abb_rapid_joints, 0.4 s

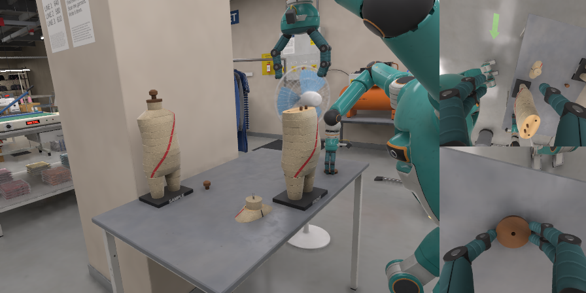R joints 105 110 -112 133 78 -54 -34, 326 -391 736, 0 0 -100, 16 99 1, 52, tips 0 -35 145, 12 34 146, -12 34 147. L joints 154 74 -81 92 -53 115 45, 428 204 1185, 0 0 -100, 97 -25 0, 89, tips 0 54 146, 12 -52 147, -12 -53 147. Torso joints 379. Base. Camera 384 964 1195, 32 -92 -24, -95 -31 -7
T_ROB_R: MoveAbsJ [104.8,109.9,-111.8,132.6,78.3,-53.9,-34.0], vmax, fine, tool0;
T_ROB_R: g_MoveTo 52.4;
T_ROB_R: Set_thumb [0.0,-35.2,145.4];
T_ROB_R: Set_index [11.5,34.3,146.4];
T_ROB_R: Set_middle [-11.5,34.3,146.5];
T_ROB_L: MoveAbsJ [153.6,73.6,-81.1,91.8,-53.1,114.7,45.0], vmax, fine, tool0;
T_ROB_L: g_MoveTo 89.3;
T_ROB_L: Set_thumb [0.0,53.9,145.7];
T_ROB_L: Set_index [11.5,-52.3,146.7];
T_ROB_L: Set_middle [-11.5,-52.6,146.6];
Set_torso [378.6];
Set_base [0.0,0.0,0.0];

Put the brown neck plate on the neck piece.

T_ROB_R: MoveAbsJ [107.8,110.8,-107.8,135.0,82.3,-59.7,-30.5], vmax, fine, tool0;
T_ROB_R: g_MoveTo 34.4;
T_ROB_R: Set_thumb [0.0,-16.9,141.2];
T_ROB_R: Set_index [11.5,20.1,143.8];
T_ROB_R: Set_middle [-11.5,20.5,143.9];
T_ROB_L: g_MoveTo 89.8;
T_ROB_L: Set_thumb [0.0,54.9,145.6];
T_ROB_L: Set_index [11.5,-52.7,146.7];
T_ROB_L: Set_middle [-11.5,-53.0,146.5];
